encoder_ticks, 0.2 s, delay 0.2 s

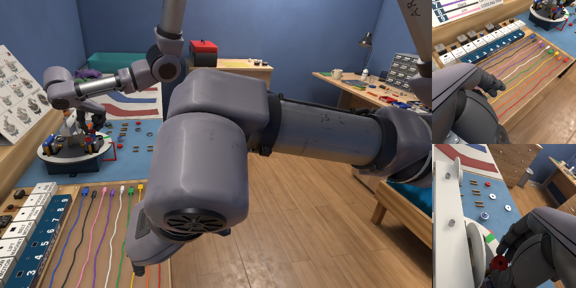R joints 0 18 78 -7 -104 141, 306 -498 146, 7 -4 -100, -81 -59 -3, 21, tips 15 28 124, 22 64 124, 5 64 124, -11 40 61, -27 38 56. L joints -35 26 138 51 -86 0, 180 211 269, -53 -26 -81, -77 55 32, 96, tips 15 12 123, 26 -105 124, 5 -106 125, -16 -106 122, -40 -102 103. Torso joints 772. Base. Camera 269 486 568, -38 -80 -46, -91 40 5
2050,2254,2933,1967,869,3650,21,15,28,124,22,64,124,5,64,124,-11,40,61,-27,38,56,1655,2340,3615,2631,1070,2048,96,15,12,123,26,-105,124,5,-106,125,-16,-106,122,-40,-102,103,772,0,0,2048

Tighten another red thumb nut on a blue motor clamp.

1879,2239,3057,1764,1169,3291,23,15,26,124,22,63,125,5,62,125,-11,40,66,-27,38,60,1655,2339,3615,2631,1070,2048,96,15,12,123,26,-105,124,5,-106,125,-16,-106,122,-40,-102,103,772,0,0,2048
